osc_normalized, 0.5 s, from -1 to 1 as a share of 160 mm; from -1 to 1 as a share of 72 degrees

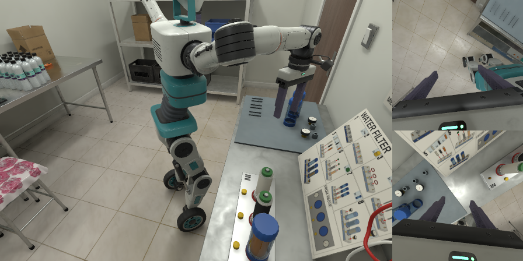R 302 -449 226, -2 0 -100, -99 -15 2, 78. L 223 298 377, 0 0 -100, 0 -100 0, 128. Base. Camera -235 -951 633, 27 76 -59, 93 -36 -3

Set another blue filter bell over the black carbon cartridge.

[0.424, 0.336, -0.032, 0.003, -0.001, 0.265, -0.22, 0.000, 0.000, 0.000, 0.000, 0.000, 0.000, -1.00, 0.000, 0.000, 0.000]
